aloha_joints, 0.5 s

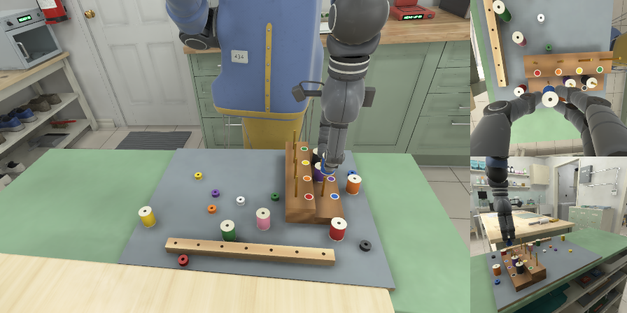R joints 133 -9 -113 94 -57 42 12, 611 289 156, -3 -2 -100, -100 -6 3, 19, tips 0 -21 176, 15 20 178, -15 19 178. Torso joints 482. Camera 1080 272 509, -73 -30 -61, -32 94 -9
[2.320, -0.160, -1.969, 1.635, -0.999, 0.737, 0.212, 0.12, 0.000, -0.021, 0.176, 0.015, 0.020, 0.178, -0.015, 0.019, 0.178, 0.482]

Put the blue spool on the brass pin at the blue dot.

[2.297, -0.159, -1.976, 1.649, -0.992, 0.707, 0.219, 0.02, 0.000, -0.010, 0.172, 0.015, 0.009, 0.175, -0.015, 0.011, 0.175, 0.482]
